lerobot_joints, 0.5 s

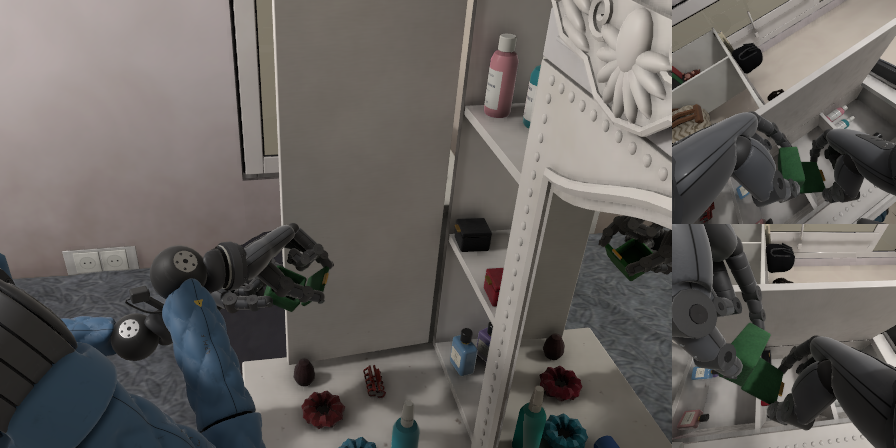R joints 23 26 -42 127 -37 -91 10, 493 -256 354, 44 -71 -55, 89 26 39, 28, tips 16 16 124, 26 76 125, 6 45 63, -14 43 56. L joints 19 -2 -56 80 78 23 24, 474 -172 314, 31 -93 18, -94 -33 -11, 28, tips 14 -15 123, 26 -75 125, 6 -45 64, -14 -43 56. Torso joints 575. Camera -149 -696 948, 71 46 -54, 55 -84 1
{"right_j1.pos": 22.9, "right_j2.pos": 26.5, "right_j3.pos": -41.7, "right_j4.pos": 127.1, "right_j5.pos": -36.6, "right_j6.pos": -91.3, "right_j7.pos": 9.8, "right_grip.pos": 29, "right_thumb_x.pos": 16.3, "right_thumb_y.pos": 16.2, "right_thumb_z.pos": 123.6, "right_index_x.pos": 26.2, "right_index_y.pos": 76.0, "right_index_z.pos": 124.6, "right_middle_x.pos": 5.6, "right_middle_y.pos": 45.3, "right_middle_z.pos": 63.1, "right_ring_x.pos": -13.5, "right_ring_y.pos": 42.6, "right_ring_z.pos": 56.0, "left_j1.pos": 18.9, "left_j2.pos": -2.1, "left_j3.pos": -55.8, "left_j4.pos": 80.2, "left_j5.pos": 78.2, "left_j6.pos": 23.3, "left_j7.pos": 24.0, "left_grip.pos": 29, "left_thumb_x.pos": 14.1, "left_thumb_y.pos": -15.4, "left_thumb_z.pos": 123.4, "left_index_x.pos": 26.1, "left_index_y.pos": -75.5, "left_index_z.pos": 125.0, "left_middle_x.pos": 5.6, "left_middle_y.pos": -44.9, "left_middle_z.pos": 63.8, "left_ring_x.pos": -13.6, "left_ring_y.pos": -43.1, "left_ring_z.pos": 56.2, "t1.pos": 575.2}

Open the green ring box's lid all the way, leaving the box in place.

{"right_j1.pos": 23.1, "right_j2.pos": 27.1, "right_j3.pos": -41.7, "right_j4.pos": 126.6, "right_j5.pos": -35.5, "right_j6.pos": -90.9, "right_j7.pos": 10.9, "right_grip.pos": 14, "right_thumb_x.pos": 24.1, "right_thumb_y.pos": 59.3, "right_thumb_z.pos": 108.6, "right_index_x.pos": 23.2, "right_index_y.pos": 35.1, "right_index_z.pos": 107.7, "right_middle_x.pos": 5.6, "right_middle_y.pos": 45.3, "right_middle_z.pos": 63.0, "right_ring_x.pos": -13.4, "right_ring_y.pos": 42.6, "right_ring_z.pos": 55.9, "left_j1.pos": 18.9, "left_j2.pos": -1.9, "left_j3.pos": -55.8, "left_j4.pos": 80.3, "left_j5.pos": 78.1, "left_j6.pos": 23.3, "left_j7.pos": 24.0, "left_grip.pos": 14, "left_thumb_x.pos": 22.8, "left_thumb_y.pos": -57.4, "left_thumb_z.pos": 109.4, "left_index_x.pos": 22.1, "left_index_y.pos": -32.9, "left_index_z.pos": 106.7, "left_middle_x.pos": 5.6, "left_middle_y.pos": -44.9, "left_middle_z.pos": 63.7, "left_ring_x.pos": -13.4, "left_ring_y.pos": -42.5, "left_ring_z.pos": 56.5, "t1.pos": 575.4}
